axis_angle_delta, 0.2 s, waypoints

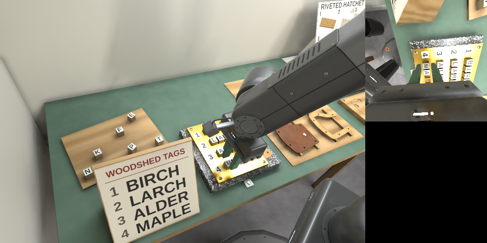R 379 20 67, 0 0 -100, 90 -44 0, 26. Base. Camera 300 381 554, 37 -57 -74, -76 -64 10

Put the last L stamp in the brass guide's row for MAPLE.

position: 1.7 -0.7 1.1; rotation: -0.03 0.02 -1.00 0.5
base: 0.0 0.0 0.0
